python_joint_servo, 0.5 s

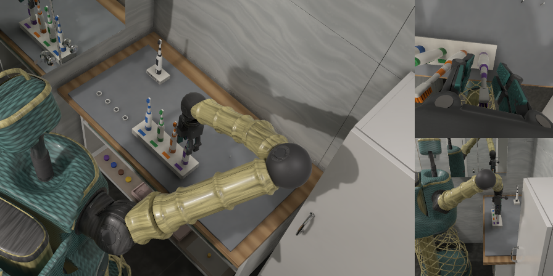R joints 145 44 34 134 111 58 -88, 530 -208 175, 1 0 -100, -46 -89 0, 49. Torso joints 576. Base. Camera -406 -568 1688, 54 17 -82, 47 -88 13
arm.servo_j([2.539, 0.763, 0.586, 2.335, 1.943, 1.016, -1.537])
arm.gripper.move(0.049)
torso.move(0.576)
base.move(0.000, 0.000, 0.000)

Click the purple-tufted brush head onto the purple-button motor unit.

arm.servo_j([2.561, 0.770, 0.598, 2.330, 1.972, 1.040, -1.552])
arm.gripper.move(0.050)
